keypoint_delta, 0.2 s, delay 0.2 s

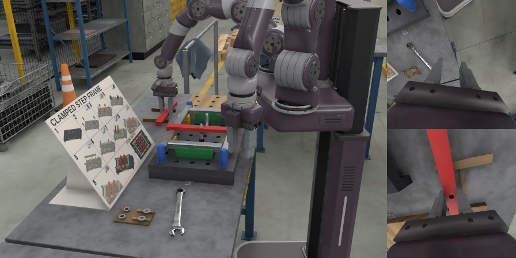R -137 638 1642, 0 100 0, -98 0 22, 28. L 105 470 924, 0 100 1, 73 0 -68, 41. Base. Camera 643, -1 40 91, 100 3 0

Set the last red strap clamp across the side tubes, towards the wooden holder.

R500458500491499503510499499 L500500500 B500500500
